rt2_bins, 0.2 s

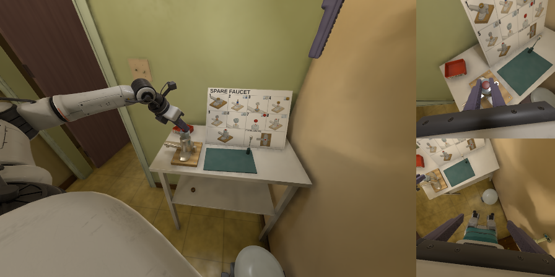R 369 0 507, 0 0 -100, 0 -100 0, 128. L 502 482 167, 58 3 -81, 4 -100 -1, 22. Base. Head 38 37. Camera 135 51 516, 63 50 -60, 62 -79 0

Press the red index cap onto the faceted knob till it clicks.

0 128 128 128 128 128 128 0 128 128 127 128 128 128 234 128 128 128 128 128
